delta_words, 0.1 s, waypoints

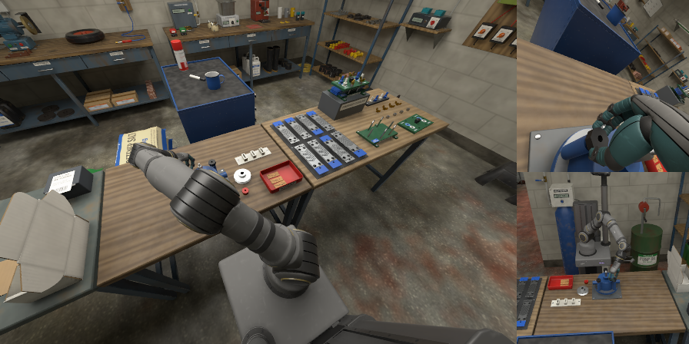R -286 530 437, 0 100 1, 38 -1 93, 20, tips 7 23 104, 21 55 105, 4 58 105. Base. Camera 659, 0 78 63, 100 0 0

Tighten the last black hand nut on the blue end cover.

R right 3 tipaway 0 close 14t505508498i499496499m500496499 B500499500
